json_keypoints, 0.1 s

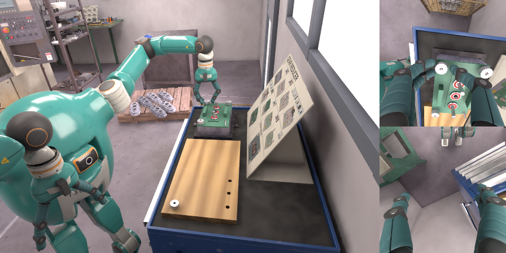R 367 -149 1074, 0 0 -100, 0 100 0, 126, tips 0 -75 146, 12 74 147, -12 74 147. L 267 555 1040, 0 0 -100, 87 49 0, 27, tips 0 22 146, 12 -22 147, -12 -21 147. Base. Camera 842 -281 1534, -54 66 -52, 80 59 -8
{"right": {"points": [366.8, -149.4, 1193.9, 367.2, -222.5, 1073.9, 367.2, -76.4, 1073.9], "thumb": [0.0, -74.9, 145.6], "index": [11.5, 73.7, 146.7], "middle": [-11.5, 73.7, 146.7]}, "left": {"points": [267.3, 554.5, 1159.7, 288.0, 565.9, 1039.7, 247.0, 543.2, 1039.7], "thumb": [0.0, 22.3, 145.8], "index": [11.5, -21.9, 146.8], "middle": [-11.5, -21.4, 146.9]}, "base": [0.0, 0.0, 0.000]}

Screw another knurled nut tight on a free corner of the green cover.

{"right": {"points": [366.8, -149.4, 1193.3, 367.1, -222.4, 1073.3, 367.0, -76.3, 1073.3], "index": [11.5, 73.6, 146.8], "middle": [-11.5, 73.6, 146.8]}, "left": {"points": [266.4, 554.8, 1159.7, 279.4, 574.4, 1039.7, 253.6, 535.4, 1039.7], "thumb": [0.0, 21.9, 145.7], "index": [11.5, -22.0, 146.7], "middle": [-11.5, -21.0, 146.8]}}
